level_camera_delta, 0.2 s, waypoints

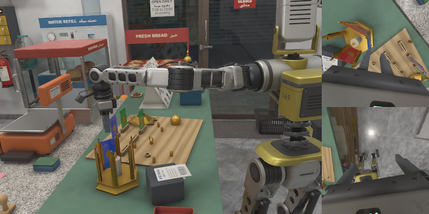R 652 187 1431, 0 100 0, 98 0 18, 110. L -226 414 938, -1 100 1, -33 -1 94, 28. Base. Camera 603, -2 34 94, 100 5 0

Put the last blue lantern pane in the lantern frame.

R500500500 L500500540499539499500 B500500500
